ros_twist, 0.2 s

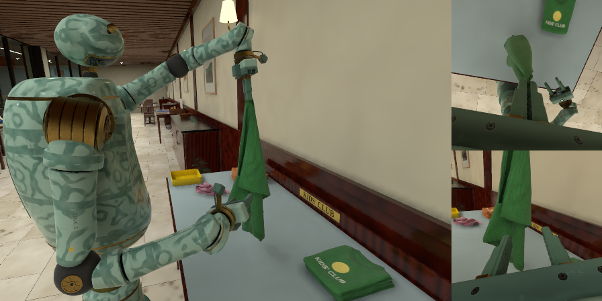R 417 -125 326, 66 75 0, 71 -62 34, 47. L 516 67 625, 6 -13 -99, -1 -99 13, 3. Base. Camera 167 -831 659, 27 93 -23, 96 -28 -3

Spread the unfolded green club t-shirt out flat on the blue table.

right_twist: {linear: {x: -0.011, y: 0.008, z: -0.001}, angular: {x: 0.00, y: 0.00, z: -0.04}}
right_gripper: {position: 0.047}
left_twist: {linear: {x: 0.000, y: -0.002, z: 0.000}, angular: {x: -0.07, y: 0.08, z: 0.74}}
left_gripper: {position: 0.006}
cmd_vel: {linear: {x: 0.000, y: 0.000}, angular: {z: 0.00}}
